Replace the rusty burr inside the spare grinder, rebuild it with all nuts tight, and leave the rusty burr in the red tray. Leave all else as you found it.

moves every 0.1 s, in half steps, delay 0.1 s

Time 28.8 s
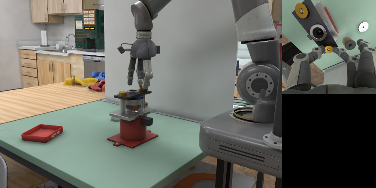C513 R504554527500600500464500593020t500477675i530595676m500520677r470601675e565442463

R500498500500402500500m500478491
R500498500500402500500t500513495m500479491
R500498500500404500500
R500498500500404500500t500510496m500484494r500506497
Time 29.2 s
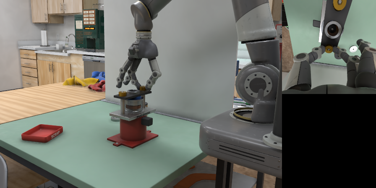C513 R504554527500600500410500544020t500477675i530594676m500520678r470601675e566442464

R500498500500404500500t500503499m500495498r500502499
R500498500500404500500t500499500m500501500r500499500
R500498500500430500500t500498500m500502500
R500498500499474498500t500497500m500503500r500498501
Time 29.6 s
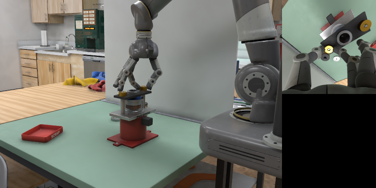C513 R504554527500600500403500474024t500475675i530594676m500522678r470602674e567442464

R500498500499524498500t500496500m500503500
R500500500500568500500i500505498m500504500r500505498
R502500499500592500500i500513493r500509494
R502500499500598500500i500520489r500513491
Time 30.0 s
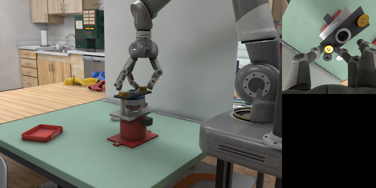C513 R503553527500600500400500502031t500472676i530597675m500526678r470604673e566442464

R500500500500596500500t500499500i500520488r500515489
R500500500500596500500i500517488r500515489
R500500500500596500500i500510492r500509493
R500498500500596500500i500506495r500505495
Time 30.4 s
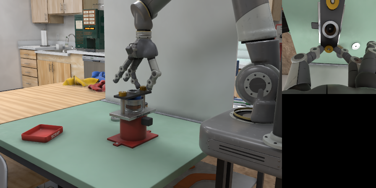C513 R504553527500600500428500569033t500471676i530619662m500527678r470618663e566442464

R500494500500596500500i500504497r500505495e495500491
R499492498500596500500
R499494498500596500500
R501498502500596500500i500501499
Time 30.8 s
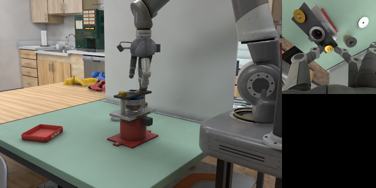C513 R503552527500600500494500600033t500471676i530624658m500527678r470624658e565442462

R501500502500594500500
R500500500500594500500
R500500500500596500500i500502498
R500500500500596500500
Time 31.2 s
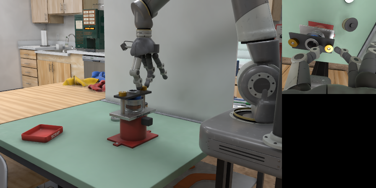C513 R504552527500600499563500578033t500471676i530623658m500527678r470624657e565442462

R500500500500596500500
R500502500500596500500
R500504500499596498500
R500504500499596498500
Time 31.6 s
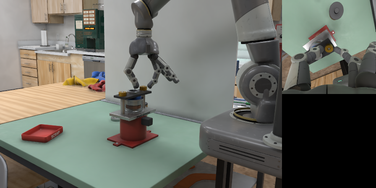C513 R504552527500600499599500515033t500471676i530623659m500527678r470624657e565442461

R500506500502596499500
R500506500502596499500t500504500i500502498m500496500
R500504500500596500500m500495500
R500500500500596500500t500504500m500495500
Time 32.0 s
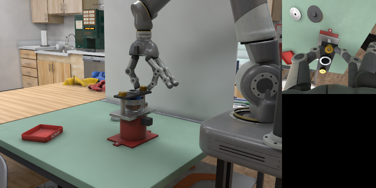C513 R504554527500600500583500444030t500472676i530622659m500525678r470624657e563442461

R502500499500570500500t500504500m500496500
R499500498500530500500t500502499m500495498
Rt500511496i500499500m500481493r500496503
Rt500520492i500496503m500467485r500494505
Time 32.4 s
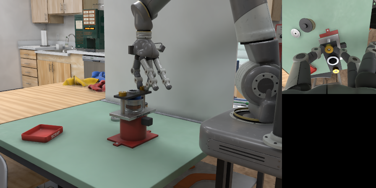C513 R504554527500600500553500415025t500475675i530622660m500523678r470624657e563442460

Rt500524490i500493505m500462481r500492506
R500498500500474500500t500524490i500494504m500462481r500492506
R500496500500434500500i500496503m500464482r500492506
R500496500500408500500t500522491i500499501m500466483r500492505
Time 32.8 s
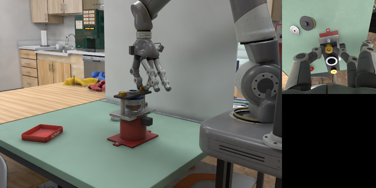C513 R504554527500600500565499424021t500476675i530608670m500521678r470615664e563443460

R500496500500402500500t500521491m500467484r500492505
R500496500501404502500t500521492i500501499m500468485r500492505
R500496500501404502500t500520492r500494504
R500496500500402500500r500494504
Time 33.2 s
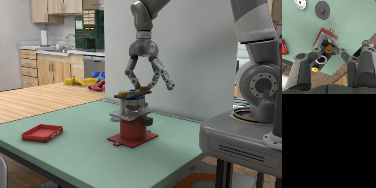C513 R504554527500600500599500488022t500476675i530608670m500521678r470606670e564442461

R498496501500402500500i500497502m500469485r500493504
R500496500498404501500i500495503m500469486r500493504
R500496500498404501500r500493504
R500496500500404500500
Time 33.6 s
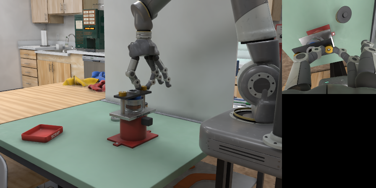C513 R504554527500600499581500559022t500476675i530605672m500521678r470599674e564442462

R500496500501404502500
R500496500500404500500t500519492i500498501m500470486
R500496500500402500500t500519493
R500496500498402501500
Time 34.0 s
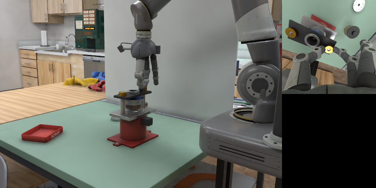C513 R504554527501600500519500598022t500476675i530602673m500521678r470595676e565442463

R500496500498404501500i500498501
R500496500500404500500
R500498500500404500500t500518493m500471487
R502500499500404500500
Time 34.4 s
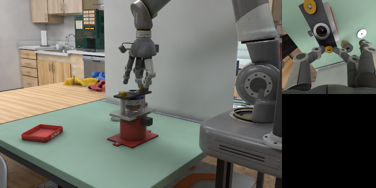C513 R503553527500600500447500585022t500476675i530601674m500521678r470595676e566442463

R502500499500402500500
R502498499500404500500
R500500500500404500500
R500500500500404500500
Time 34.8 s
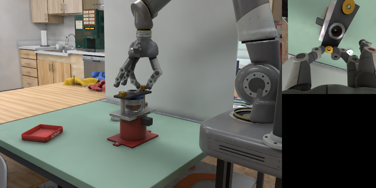C513 R504553527500600500404500527022t500476675i530601674m500521678r470595676e567442464

R500498500500404500500
R501488502500428500500
R501474502500468500500
R500474500
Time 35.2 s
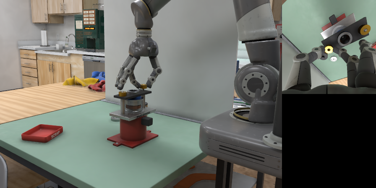C513 R504551527500600500406500467022t500476675i530601674m500521678r470595676e568442464

R500486500
hold
hold
R497496499500504500500
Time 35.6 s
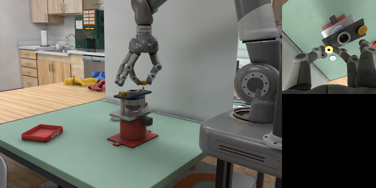C513 R504549527500600500406500467022t500476675i530601674m500521678r470595676e569442463

R478484496500520500500
R455472492499538498500e475504500
R423478487499558498500
R398492484500572500500
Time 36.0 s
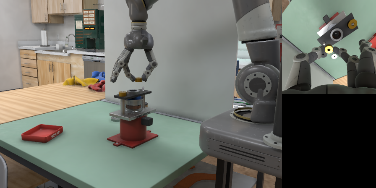C513 R497544526500600500401500487022t500476675i530600674m500521678r470595676e566442464

R393518482500578500500
R396542483500580500500
R407566484501580502500
R423584487501578502500
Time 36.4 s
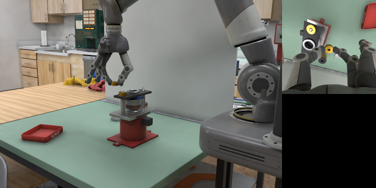C513 R473550522501600499411501546022t500476675i530600674m500521678r470595676e550447467

R440596489501580502500i500499500m500472488
R453606493501580502500e426542494
R468612495501580502500i500498501e429544490
R480614497501578502500i500497501
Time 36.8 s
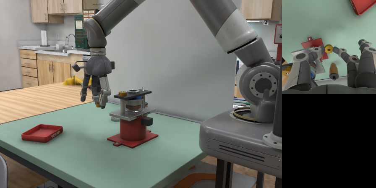C513 R461572520502600499454502589022t500476675i530599675m500521678r470595676e532457467

R488606499502574504500
R494594501502564504500
R500572500501542502500i500498501
R504550503501520502500t500514495m500479491
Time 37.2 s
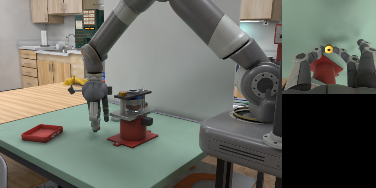C513 R458595520501600499504501600022t500476675i530596676m500521678r470595676e518467466

R504524503t500505499i500499500m500492498
R503506501t500499500i500501499m500501500
Rt500498500m500502500
R500500500500500500500t500497500m500503500
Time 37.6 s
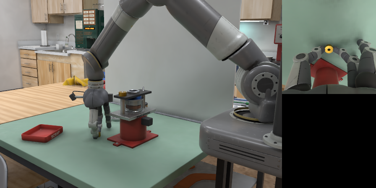C513 R458599520500600499509501600025t500475676i530595676m500523678r470595676e515470467

Rt500496500m500503500
Rt500493500i500512494m500507500r500514492
Rt500495500i500517491m500507500r500520488
Ri500520488r500520487
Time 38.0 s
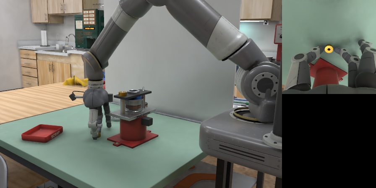C513 R458599520500600499509501600035t500470676i530602673m500528678r470601673e515470467

Ri500516489m500501500r500515490
Ri500512491r500510492
Ri500507494r500508494
Ri500504496r500505496
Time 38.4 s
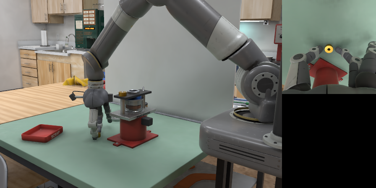C513 R458599520500600499509501600039t500468676i530622659m500530678r470620661e515470467

Ri500502498
Ri500504496r500501499
R500494500i500503497
R500470500i500505496
R502440499500502500500i500504497
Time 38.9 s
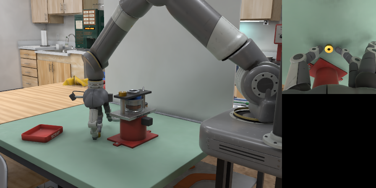C513 R458599520500600499509501600039t500468676i530621660m500530678r470624657e516470467

R509408495t500504499i500502498m500493498r500498501
R516388492500502500500t500502500i500501499m500498500r500500499
R526382484500504500500t500506499i500499501m500491498r500498502
R538384478t500499501i500502498m500501501r500502499
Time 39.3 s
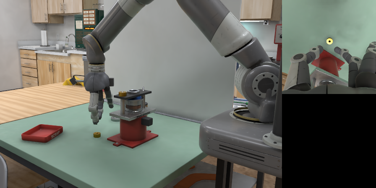C513 R460580519499600500510500599034t500470675i530622659m500527677r470623658e524461463

R550390471499504498500t500499501i500503497m500502501
R559396466
R570410461498504496500
R575426458i500504496
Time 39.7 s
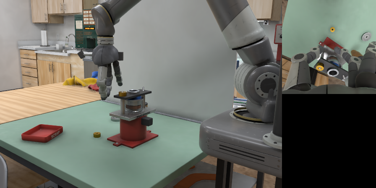C513 R470556513499600500513500599034t500470676i530622659m500527678r470625657e543449457

R563454462499502498500
R547482473
R524498485
hold
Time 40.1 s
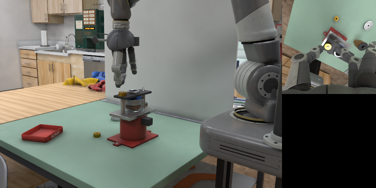C513 R483545505499600500515500599035t500470676i530622659m500528678r470625657e563442455

R500500500
hold
R500502500
R502518499
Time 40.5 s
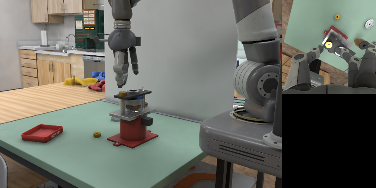C513 R484545504500600500515500599035t500470676i530622659m500528678r470625657e563442455

R502536499
R502542499
R502536499t500505500i500502498m500495500
R502520499t500506500
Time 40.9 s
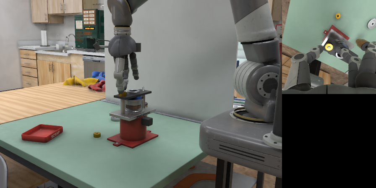C513 R484551504500600499515501599035t500470676i530622659m500528678r470625657e561442455

R500506500m500494500
Rt500501500i500503497m500499500
Rt500508497i500502498m500488496r500498502
Rt500515494i500499501m500478491r500495505
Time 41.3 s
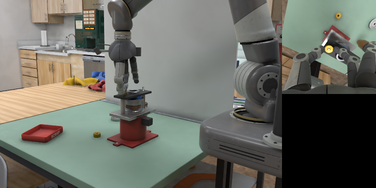C513 R485554504500600500515500599025t500475676i530621660m500523678r470625657e559443455

Rt500520492i500495504m500470487r500491508
Ri500493506m500472488r500491507
Ri500492506r500492506
Rt500517493i500493505m500473488r500492506
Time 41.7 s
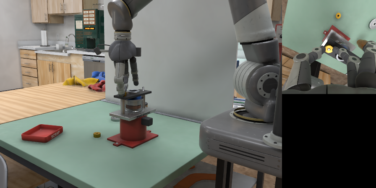C513 R485554504500600500515500599020t500477675i530615665m500520677r470616665e559443455

Rt500517494i500495503m500474489r500492505
Rt500516494r500492505
hold
Ri500504498m500475489r500494504
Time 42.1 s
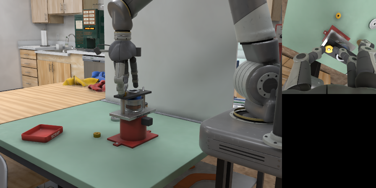C513 R485554504500600500515500599020t500477675i530604673m500520677r470606671e559443455

R500496500r500494503
Rm500476490
Rr500498501
Ri500499500r500497501
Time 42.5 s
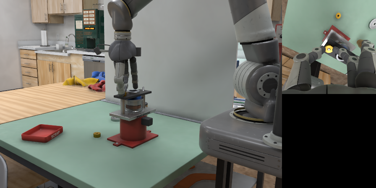C513 R485554504500600500515500599020t500477675i530608670m500520677r470600674e560443455

hold
R500496500500478500500i500498501
R500496500500438500500t500515495i500495503r500497501
R500496500500412500500
R500496500500404500500
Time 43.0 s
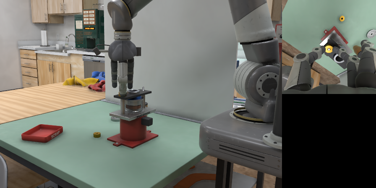C513 R485554504500600500484500599020t500477675i530604672m500520677r470596676e560443456

R500496500500402500500
R500496500500402500500t500514495m500478491
R500496500500404500500i500499500m500479491
R502496499500404500500t500513495m500479492
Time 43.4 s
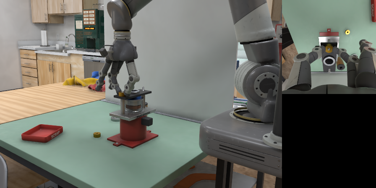C513 R485554504500600500421501562021t500477675i530601674m500520678r470595676e560443457

R502496499500404500500i500499500
R502496499500402500500i500497501
R502496499500402500500t500512496i500496502m500480492
R502496499500404500500i500496502e501502497
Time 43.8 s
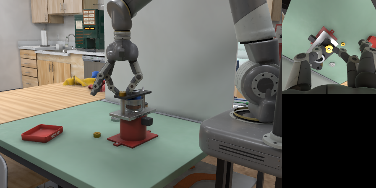C513 R484554504500600500400500492021t500477675i530599675m500521678r470595676e561442458

R502496499500404500500t500511496i500496501m500481492
R502496499500402500500m500481493
R502496499500404500500t500508497i500499500m500487495
R502496499500404500500t500502499i500502500m500496499
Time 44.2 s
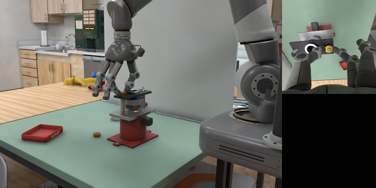C513 R484554504500600500432500426021t500477675i530594676m500521678r470595676e561443458

R502496499500404500500t500499500m500501500
R502498499500434500500t500498500m500502500
R500498500500480500500t500497500m500503500
R500496500499530498500t500496500i500502499m500504500r500502499
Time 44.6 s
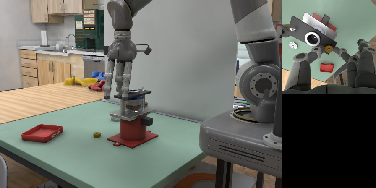C513 R485553504500600500483500402026t500475676i530596676m500523678r470595676e562442459

R500494500499572498500t500496500i500515491m500504500r500515492
R500494500500592500500i500517490r500517491
R500496500500596500500i500516490r500516490
R500498500500596500500i500515489r500515489
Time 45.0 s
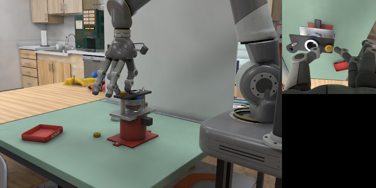C513 R485552504500600500434500425033t500471676i530610668m500527678r470609669e562443459

R500500500500596500500i500512491r500513490
R500500500500596500500i500509493r500509493
R500502500500596500500r500505496
R500506500500594500500
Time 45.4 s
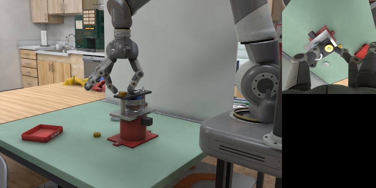C513 R484552504500600500401500489034t500471676i530624658m500528678r470622659e562443458

R502508499500594500500e493500490
R503506501500596500500i500500499r500501499
R500502500500596500500
R501500502502596499500i500501499
